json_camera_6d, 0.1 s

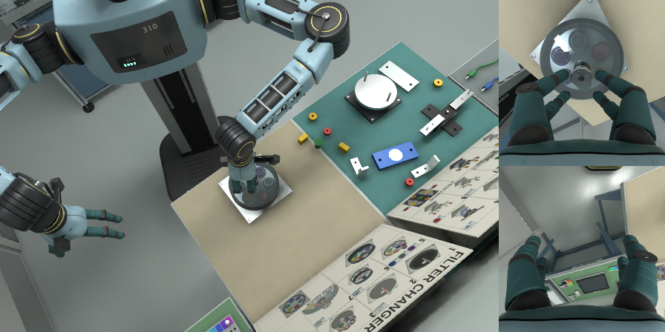R -346 151 807, 10 40 91, 96 -29 3, 112, tips 19 -66 131, 19 66 131, -19 66 131, -19 -66 131. L -8 32 994, 10 40 91, -2 92 -40, 36, tips 19 26 131, 19 -26 131, -19 -26 131, -19 26 131. Base. Camera 995, -10 -40 -91
{"right": {"position": [-0.346, 0.151, 0.807], "rotation": [-0.276, -0.868, 0.412, 0.956, -0.292, 0.025], "gripper": 0.112, "thumb": [0.019, -0.066, 0.131], "index": [0.019, 0.066, 0.131], "middle": [-0.019, 0.066, 0.131], "ring": [-0.019, -0.066, 0.131]}, "left": {"position": [-0.008, 0.032, 0.994], "rotation": [0.995, -0.016, -0.099, -0.025, 0.916, -0.400], "gripper": 0.036, "thumb": [0.019, 0.026, 0.131], "index": [0.019, -0.026, 0.131], "middle": [-0.019, -0.026, 0.131], "ring": [-0.019, 0.026, 0.131]}, "base": [0.000, 0.000, 0.000]}

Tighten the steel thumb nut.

{"right": {"position": [-0.346, 0.150, 0.807], "rotation": [-0.276, -0.868, 0.413, 0.956, -0.292, 0.025], "gripper": 0.112, "thumb": [0.019, -0.066, 0.131], "index": [0.019, 0.066, 0.131], "middle": [-0.019, 0.066, 0.131], "ring": [-0.019, -0.066, 0.131]}, "left": {"position": [-0.005, 0.041, 0.991], "rotation": [0.810, -0.564, 0.163, 0.579, 0.722, -0.379], "gripper": 0.036, "thumb": [0.019, 0.026, 0.131], "index": [0.019, -0.027, 0.131], "middle": [-0.019, -0.025, 0.131], "ring": [-0.019, 0.025, 0.130]}, "base": [0.000, 0.000, 0.000]}
